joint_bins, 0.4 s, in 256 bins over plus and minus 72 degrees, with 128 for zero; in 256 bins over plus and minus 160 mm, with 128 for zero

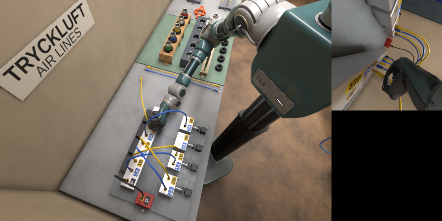R joints -22 45 -25 107 54 7 -103, 427 -187 108, 93 -16 -34, 16 99 -3, 0, tips 18 38 107, 19 52 108, 7 45 63, -10 43 56, -22 42 50. Torso joints 908. Base. Camera 476 132 821, -20 -43 -88, -92 40 2

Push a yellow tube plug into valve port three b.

124 118 137 131 124 116 121 0 129 130 126 129 126 126 128 128 128 128 128 128 128 128 128 128 128 128 128
